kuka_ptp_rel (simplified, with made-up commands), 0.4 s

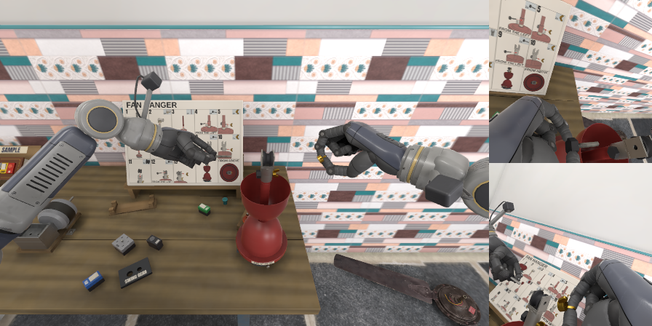R joints 71 68 -56 117 93 -47 10, 474 -141 1133, 38 63 -68, 66 32 68, 0, tips 18 40 105, 19 51 107, 7 45 63, -10 43 56, -22 42 51. L joints 44 81 -60 87 98 -70 70, 540 68 1082, -22 -85 -48, -92 2 39, 5, tips 18 -33 107, 19 -60 108, 6 -45 62, -10 -43 56, -22 -42 51. Torso joints 503. Base. Head 0 36. Camera 121 1 1380, 81 0 -59, 0 -100 0

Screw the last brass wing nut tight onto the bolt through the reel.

R: PTP_REL {A1 -2.86, A2 -15.76, A3 -8.38, A4 -0.63, A5 -18.08, A6 13.18, A7 15.04}
R: GRIP(0.1)
L: PTP_REL {A1 -5.02, A2 1.88, A3 -1.94, A4 2.86, A5 -3.76, A6 3.43, A7 8.44}
L: GRIP(0.0)
